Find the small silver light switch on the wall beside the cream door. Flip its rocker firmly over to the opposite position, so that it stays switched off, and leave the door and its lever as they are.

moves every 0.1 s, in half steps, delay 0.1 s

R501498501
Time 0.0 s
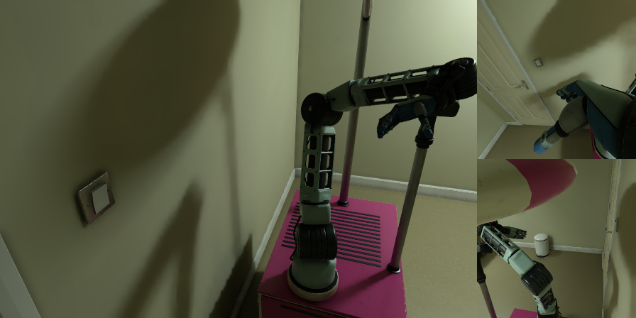C527 R595578427464553423411505544081t513490603i518589604m503590605r489590602l476588586e569595522

Rt506503501i500503499m500501500
Rt531522501i501508497m500508499r500503499
Rt549548489i503521488m500521494r499511496l498504498
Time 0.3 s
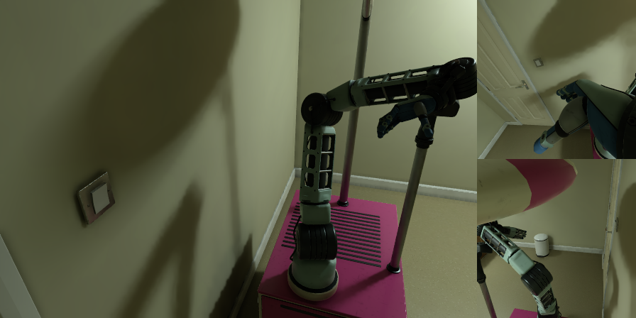C527 R595578427464553423411505544081t514490604i518589604m503590605r489590602l476588586e569595522

Rt544570472i504527481m500528489r497524487l495508494
Rt511576460i504523481m500526486r496526483l492513488
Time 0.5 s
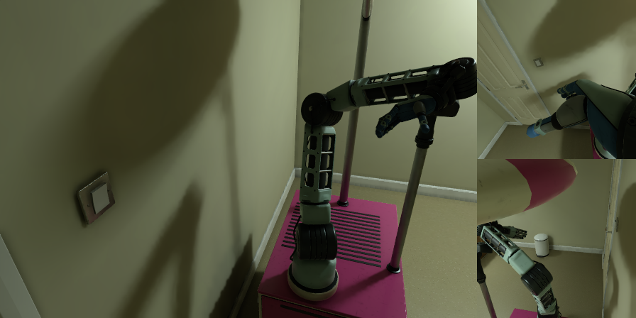C527 R595578427464553423411505544078t541508604i519597601m503598604r489594601l476588585e569595521

Rt489555468i502514486m500519486l492512488
Ri501503497m500508493r499507493l495507493
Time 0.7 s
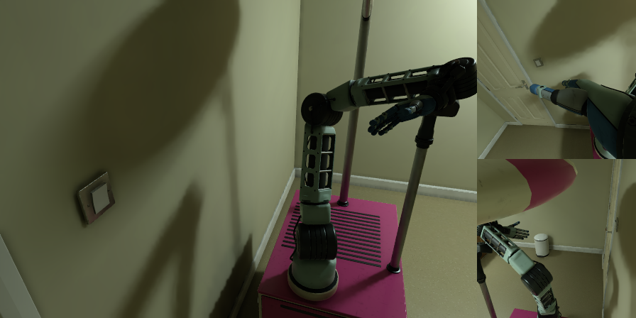C527 R595578427464553423411505544048t568556581i521615588m503618596r487611592l472594582e569595521

Rt489510495i501502498m501501499
Rt496498505i501494506m501473516r500491508l499499501
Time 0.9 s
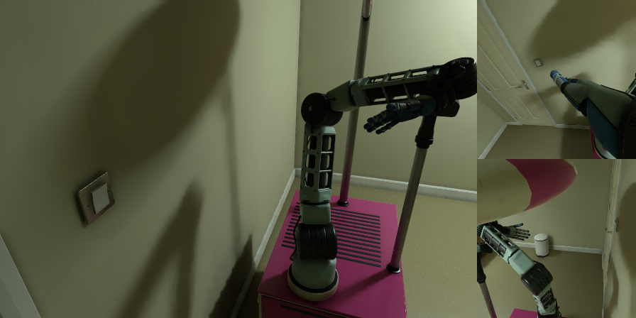C527 R595578427464553423411505544028t554582565i522618584m503626588r486619585l468599576e569595522

Rt492491511i502484513m501428510r502452517l502479511
Rt485486513i502478516m501412474r505419495l509444504
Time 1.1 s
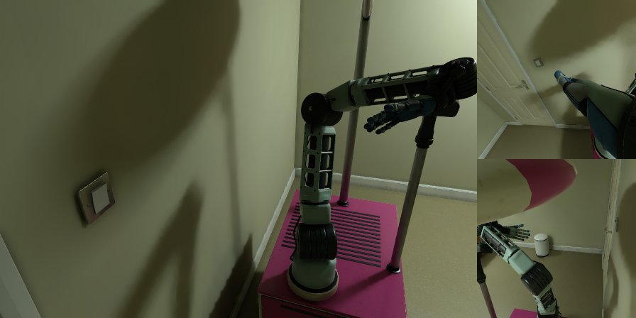C527 R595578427464553423411505544023t550584565i523618585m504620593r486617586l468599577e569595522

Rt479485510i502485510m500436451r506425460l513434477
Rt484491504i500490505m500476455r504459449l510455459
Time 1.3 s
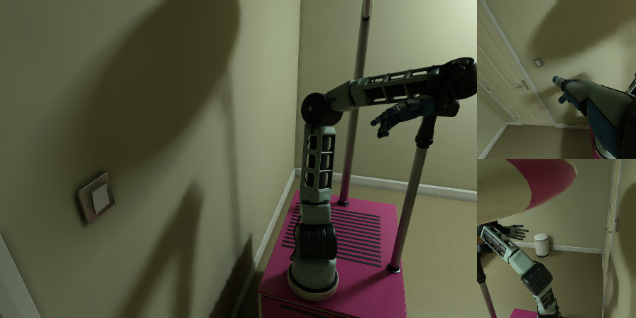C527 R595578427464553423411505544000t543577575i524605596m504557600r488572601l471576588e569595522

Rt492497499i500494502m500498480l506484467
Rt498498500i499495502m500501494l503500484
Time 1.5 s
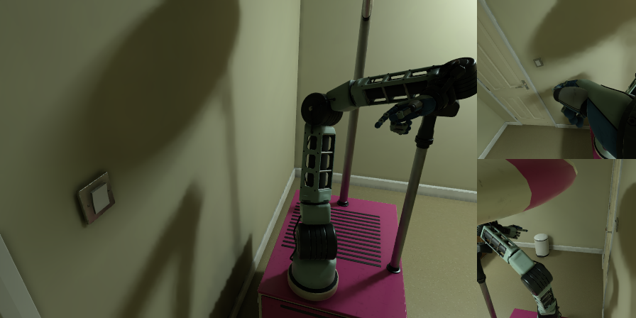C527 R595578427464553423411505545000t530569579i525597600m504533560r492531562l479531562e569595522

Rt500497502r500500496l501501495
R483502497501502501500t500497502e510508516
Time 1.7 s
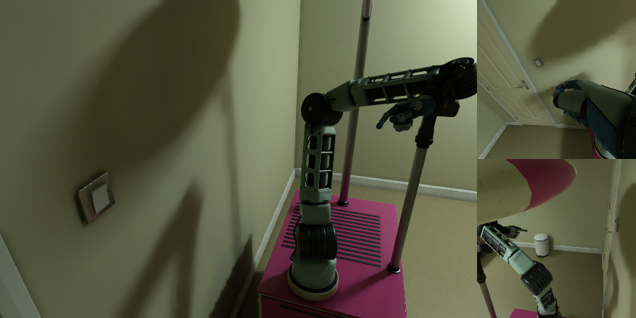C527 R595578427464553423411505545000t528569578i524594601m504534555r492531551l481530549e569595522

R459508490503504503500t501498501e526518534
R435512483504504504500t499499500l500500499e543526545
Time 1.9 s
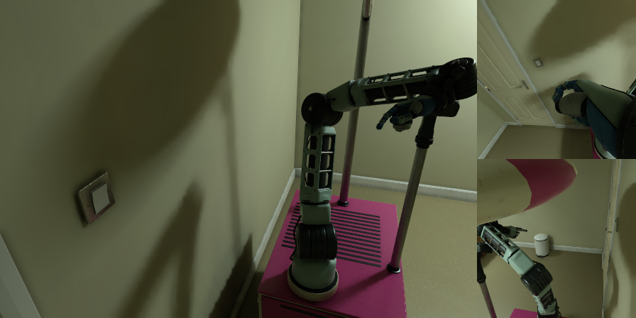C527 R594578426464553423411504545000t528566579i524593602m504534554r492531550l482531547e570595523

R416514479506506506500e558532546
R405514479506508506500t499500500e561528535
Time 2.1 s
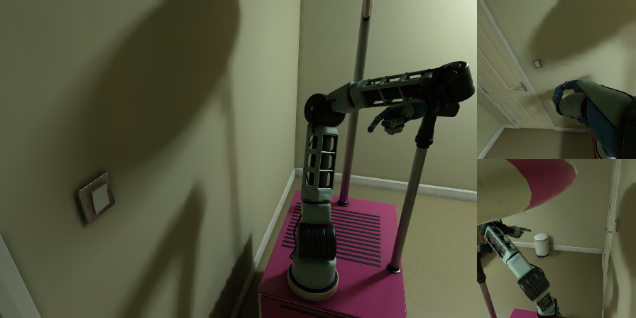C527 R587579424462554425412502547000t528566579i524592602m504534554r492531549l482531546e574598527

R401516478507510507500e535516515
R401516478507510507500e506502500
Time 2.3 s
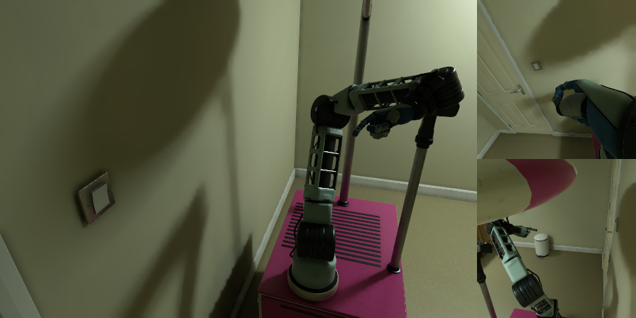C527 R576581422458554427413499549000t527566579i524592602m504534554r492531549l482531546e581601532

R401516475507510507500e493494493
R401516475509510508500e493492487
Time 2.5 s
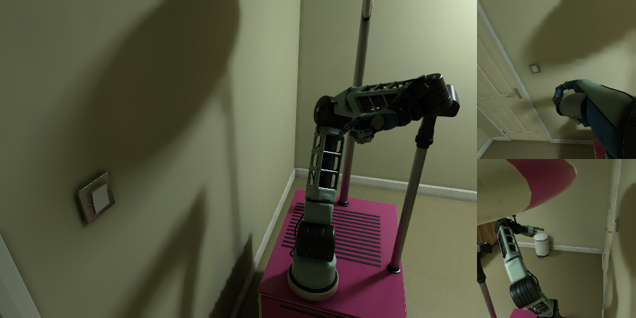C527 R565583419454555430415496552000t527566579i524592602m504534554r492531549l482531546e582602532

R401516475509510508500e496490482
R404516475507510510500e497488477
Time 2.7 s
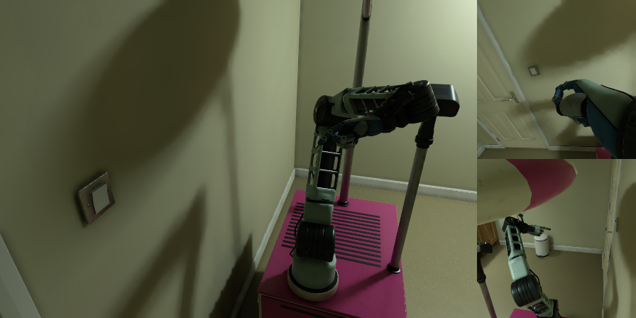C527 R554585416450556434417491555000t527566579i524592602m504534554r492531549l482531546e581601530

R405516476507512510500e497486472
R404516475510512510500e497482466
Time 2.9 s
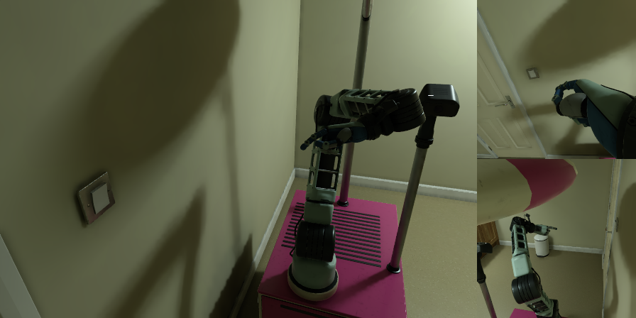C527 R544587413446556437420487558000t527566579i524592602m504534554r492531549l482531546e581599528

R405514476510512510500e497482460
R405516476510514510500e496480453
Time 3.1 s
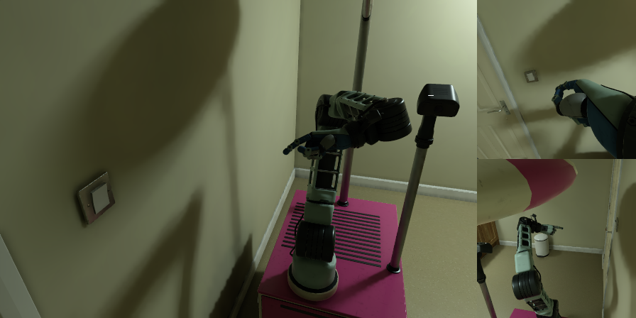C527 R533589410441556442423482561000t527566579i524592602m504534554r492531549l482531546e580598524

R405516476510516513500e493478448
R404516475511516514500
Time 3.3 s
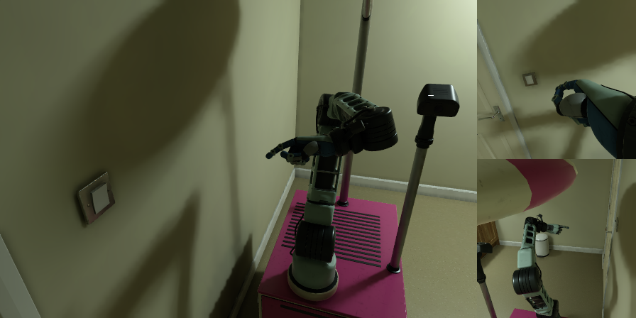C527 R522590408436556447427477564000t527566579i524592602m504534554r492531549l482531546e580595520

R402516474513516513500
R405516474513516513500
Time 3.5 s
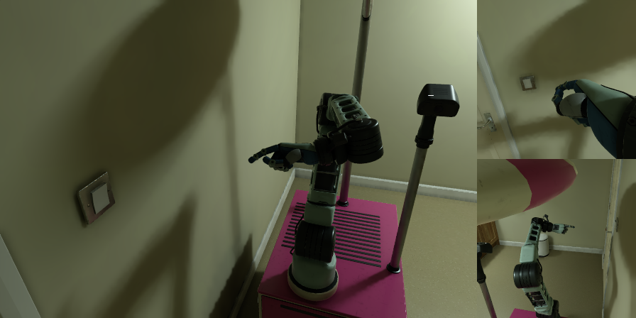C527 R511592405430555454432470567000t527566579i524592602m504534554r492531549l482531546e579593513

R407516475514518514500
R405516476516520515500
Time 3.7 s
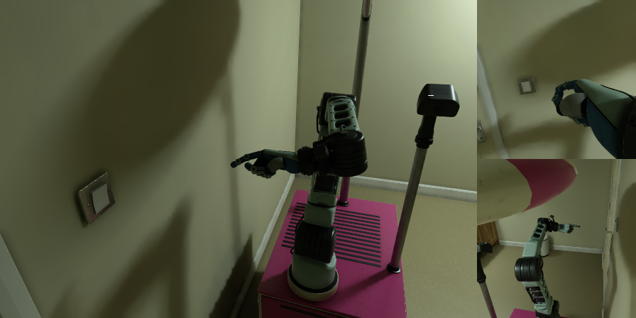C527 R501594402425554461438464569000t527566579i524592602m504534554r492531549l482531546e577590506

R405516474514520517500
R405516474514520517500
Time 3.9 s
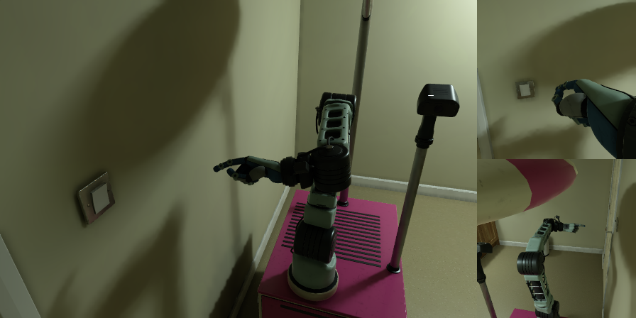C527 R490596399420551470445456571000t527566579i524592602m504534554r492531549l482531546e574588497

R402516474516520515500
R402516474516520515500
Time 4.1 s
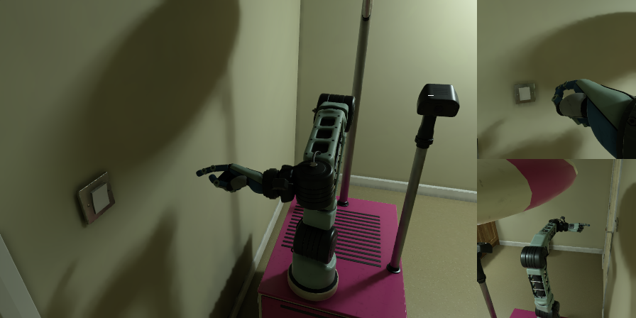C527 R479598396415548478453450573000t527566579i524592602m504534554r492531549l482531546e570586487

R405516474514520517500
R405516474514518517500
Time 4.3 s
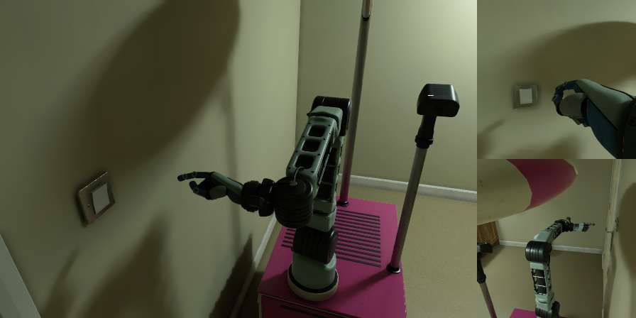C527 R468600393411544488462443573000t527566579i524592602m504534554r492531549l482531546e564585477

R404516475514516514500
R412514478513514513500
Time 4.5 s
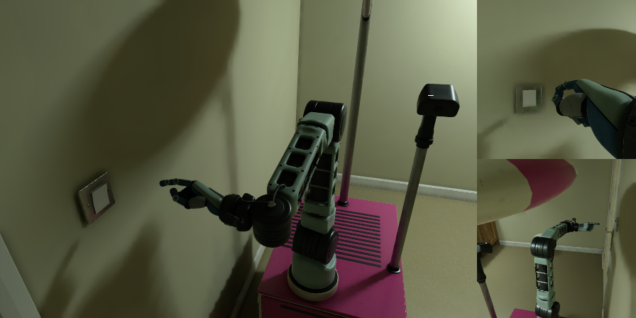C527 R458602390408539497471437572000t527566579i524592602m504534554r492531549l482531546e557585468

R424512481510514510500
R439510485509510508500
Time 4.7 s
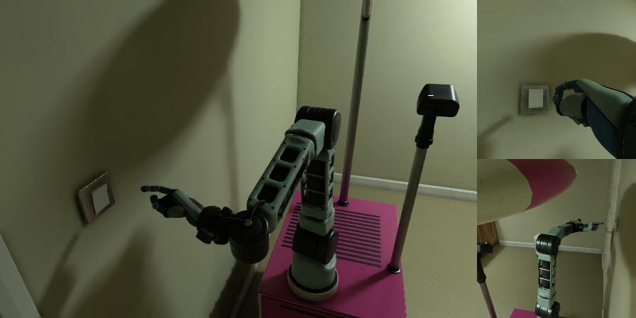C527 R448604388406534504478432570000t527566579i524592602m504534554r492531549l482531546e550587459

R458506489504506507500
R475502494501504504500
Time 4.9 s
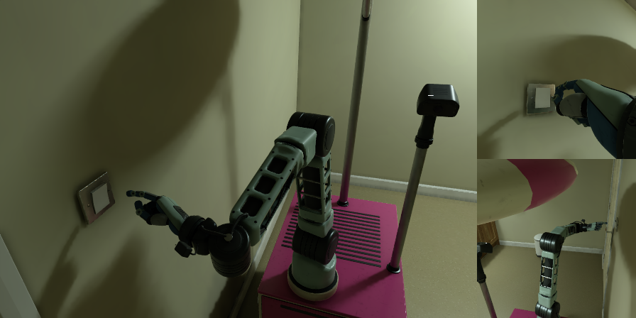C527 R440605386405531509483429569000t527566579i524592602m504534554r492531549l482531546e545588453

hold
hold
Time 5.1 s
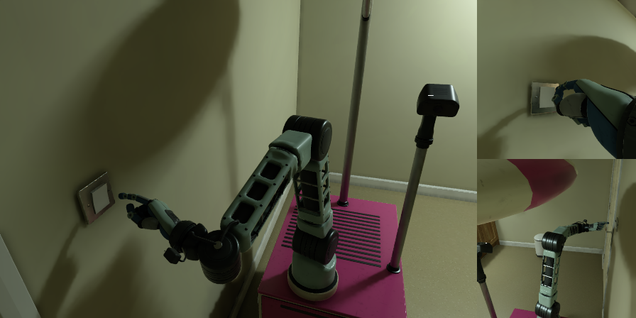C527 R437606385405530511485428568000t527566579i524592602m504534554r492531549l482531546e542589450

hold
hold
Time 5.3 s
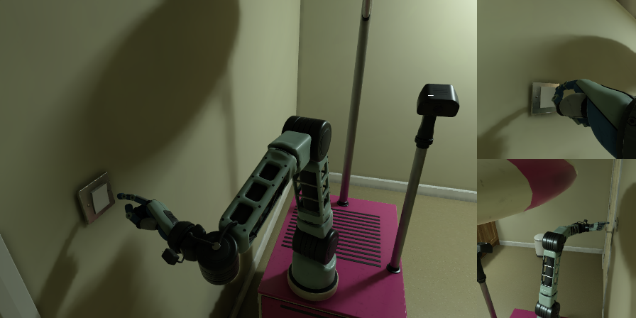C527 R437606385405529511485428568000t527566579i524592602m504534554r492531549l482531546e542589450

hold
R504496504
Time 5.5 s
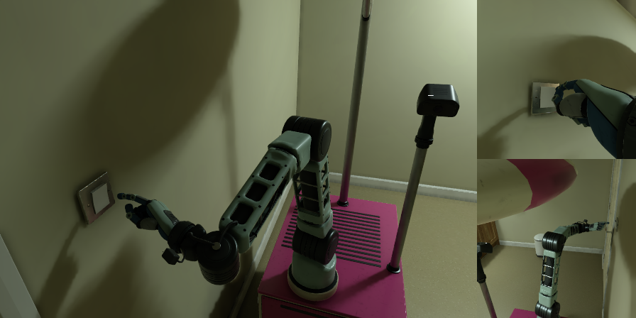C527 R437606385405529511485428568000t527566579i524592602m504534554r492531549l482531546e542589450

R504494504
hold
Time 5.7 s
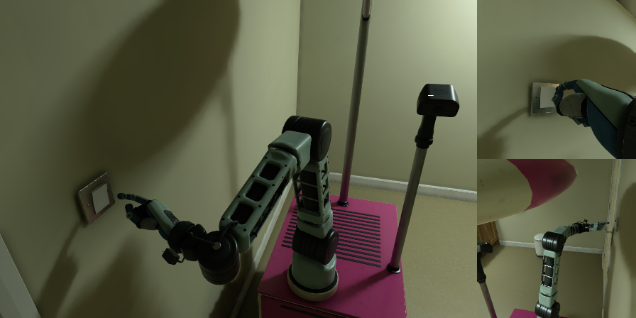C527 R437606385405529511485428568000t527566579i524592602m504534554r492531549l482531546e542589450

hold
hold
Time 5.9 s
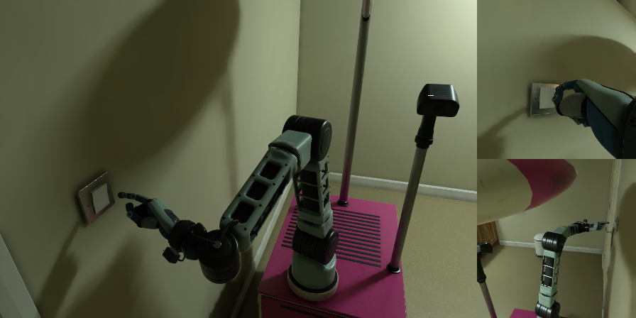C527 R437605385405529511485428568000t527566579i524592602m504534554r492531549l482531546e543589451

R486494503
R469490506
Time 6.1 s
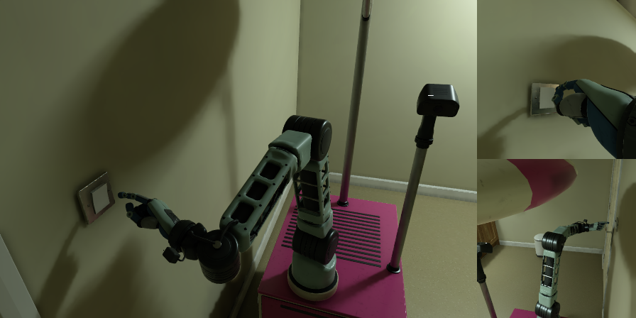C527 R437605385405530511485428568000t527566579i524592602m504534554r492531549l482531546e543589451

R460492509
R465492510
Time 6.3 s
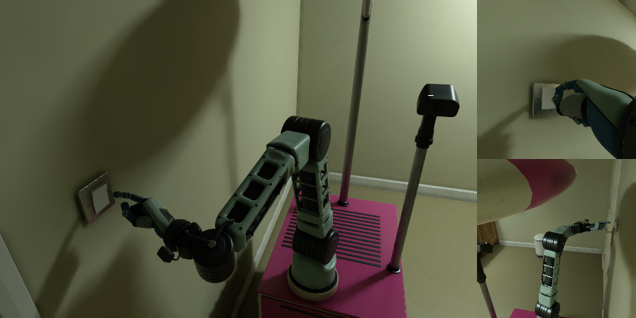C527 R434605385405530511485428568000t527566579i524592602m504534554r492531549l482531546e541590450

R472494511
R480496511
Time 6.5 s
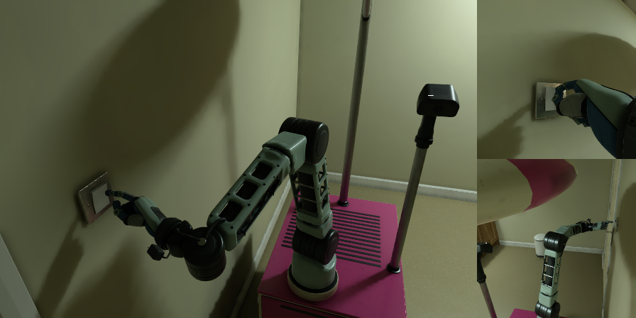C527 R429604386405530511485429568000t527566579i524592602m504534554r492531549l482531546e540590449

R486496509
R489498506
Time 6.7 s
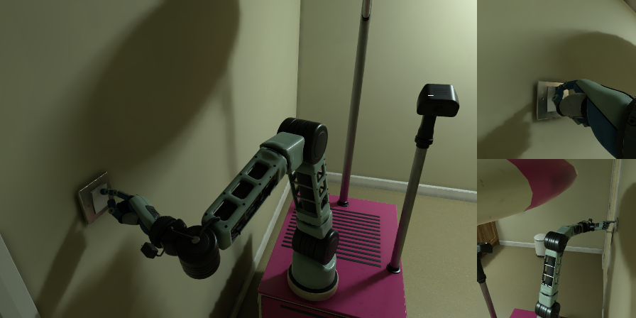C527 R427604387405530511485429568000t527566579i524592602m504534554r492531549l482531546e539590449

R490498507
R492498506
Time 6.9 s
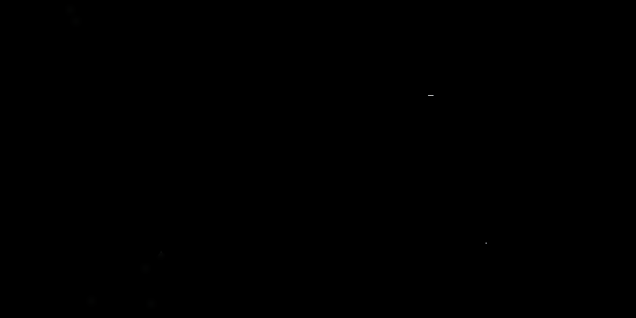C527 R425604387405529511486428568000t527566579i524593602m504534554r492531549l482531546e538590448

Ri501499500
R497498506
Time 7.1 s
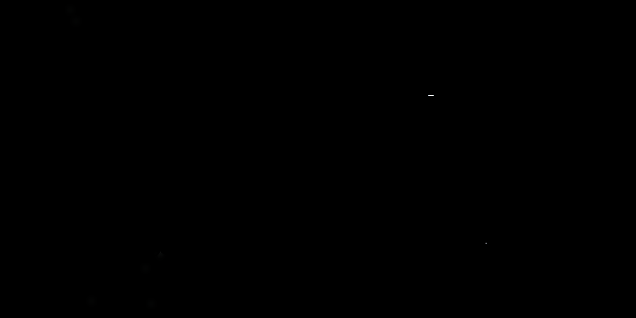C527 R425604387405529511486428568000t527566579i523593602m504534554r492531549l482531546e538591448

R516498499i502499500
R538498490
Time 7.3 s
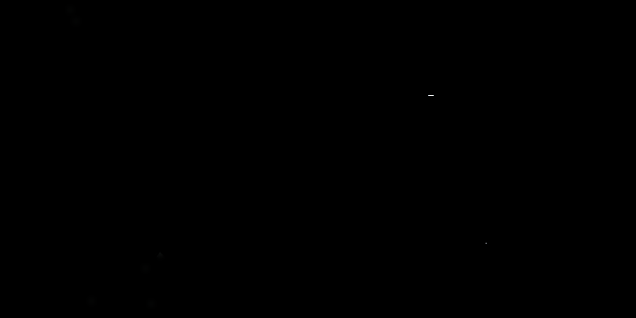C527 R425604388405528511487428568000t527566579i523592602m504534554r492531549l482531546e538591448

R568498477
R588498468
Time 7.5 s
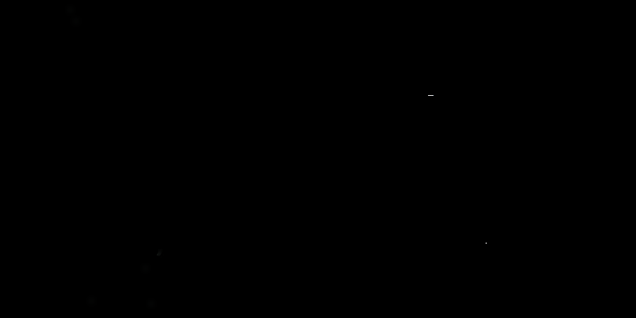C527 R429604386405529511486428568000t527566579i525592602m504534554r492531549l482531546e539590449

R596498466
R590496468i499501500
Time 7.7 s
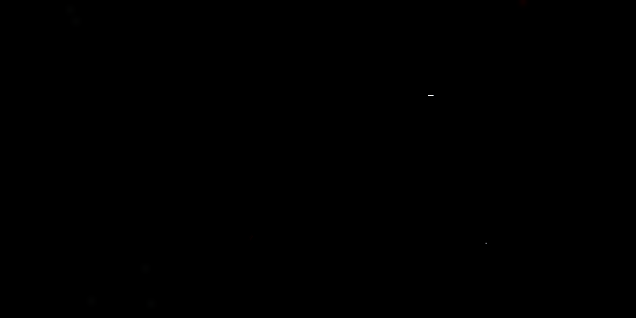C527 R438604383405529510485428568000t527566579i525592602m504534554r492531549l482531546e542589449

R573498474
R554498483
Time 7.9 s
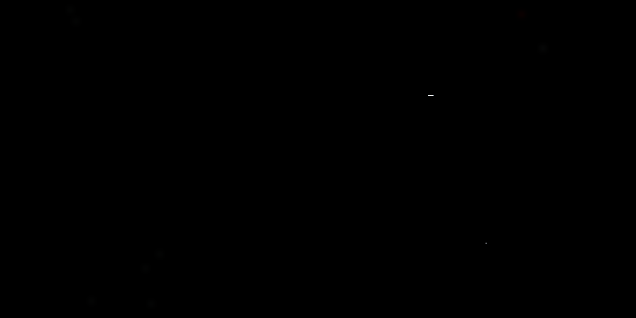C527 R448604380405529510485428568000t527566579i525592602m504534554r492531549l482531546e545589450

R530498493
hold
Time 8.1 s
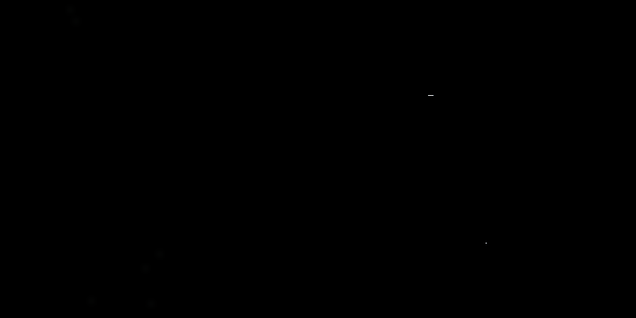C527 R454604377405529511485428568000t527566579i524593602m504534554r492531549l482531546e546589450

hold
R501496501
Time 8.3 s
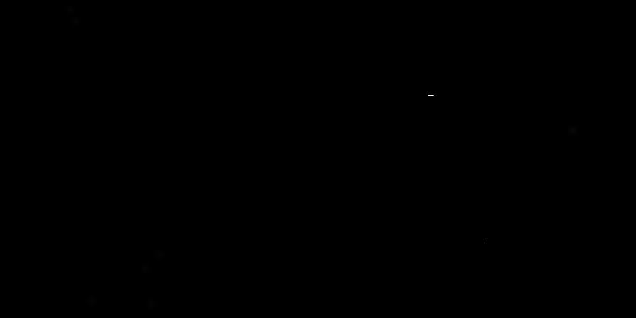C527 R455604377405530511485428568000t527566579i524593602m504534554r492531549l482531546e547589450

hold
hold
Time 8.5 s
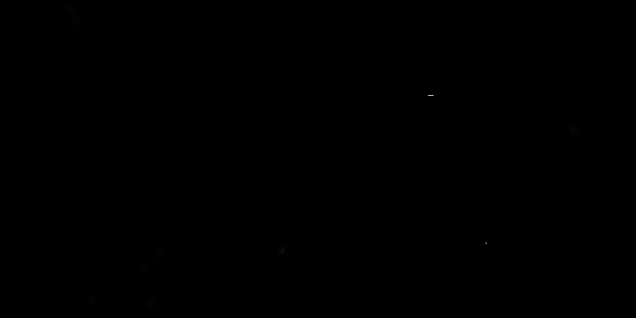C527 R455604377405530511485428568000t527566579i524593602m504534554r492531549l482531546e547589450

hold
hold
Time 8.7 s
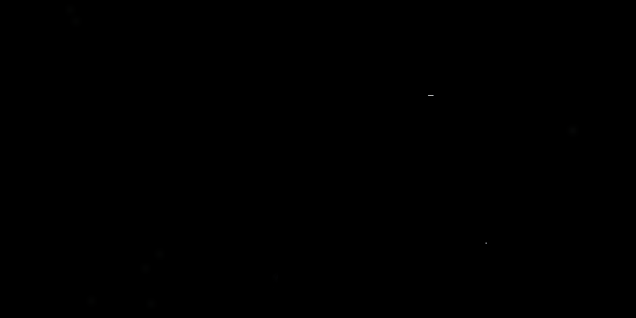C527 R455604377405530511485428568000t527566579i524593602m504534554r492531549l482531546e547589450

R500498503
hold
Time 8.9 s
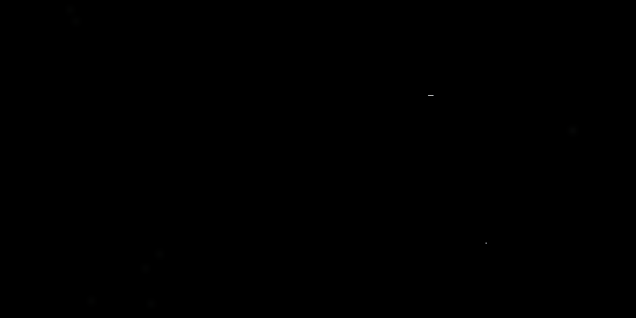C527 R455604377405530511485428568000t527566579i524593602m504534554r492531549l482531546e547589450

hold
hold
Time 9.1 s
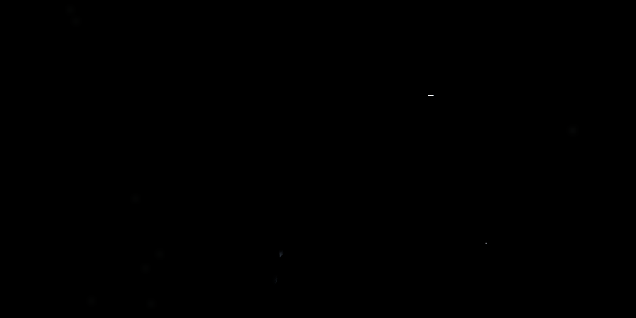C527 R455604377405530511485428568000t527566579i524593602m504534554r492531549l482531546e547589450

hold
hold
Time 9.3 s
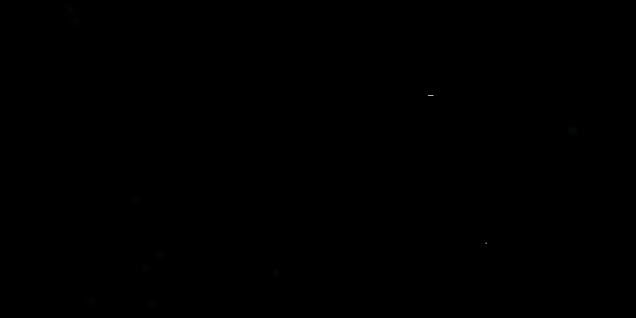C527 R455604377405530511485428568000t527566579i524593602m504534554r492531549l482531546e547589450

hold
hold
